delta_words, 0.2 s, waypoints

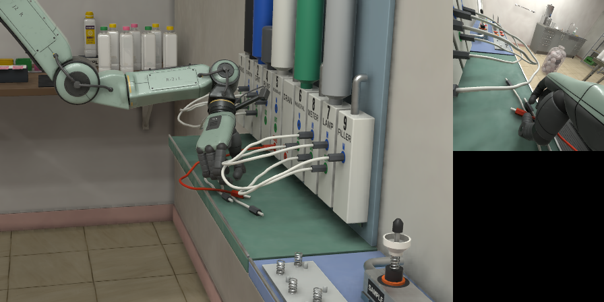R 25 519 1623, 27 96 -12, -44 1 -90, 13, tips 22 34 129, 23 79 131, 8 53 89, -13 49 80. Camera 552, 0 26 96, 100 -2 0

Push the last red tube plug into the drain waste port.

R right 5 down 5 near 5 close 1t500500500i500500500m500500499r500500500
